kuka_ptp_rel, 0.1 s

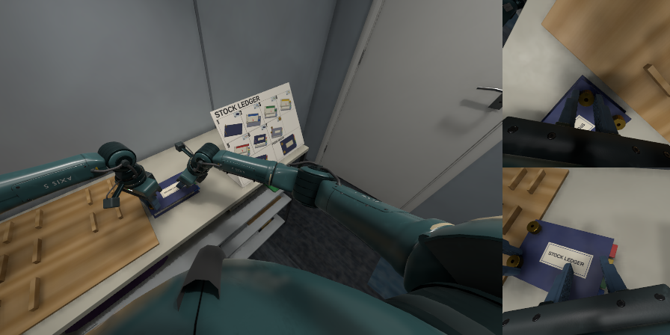R joints 60 0 -72 61 -122 49 -5, 570 143 42, 33 56 -76, 86 -50 0, 44. L joints 78 47 -95 93 -99 78 -164, 482 238 44, 0 1 -100, 54 84 0, 24. Torso joints 391. Base. Camera 109 -17 522, 70 -15 -70, -21 -98 0

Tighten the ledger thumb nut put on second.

R: GRIP(44.1)
L: GRIP(16.6)
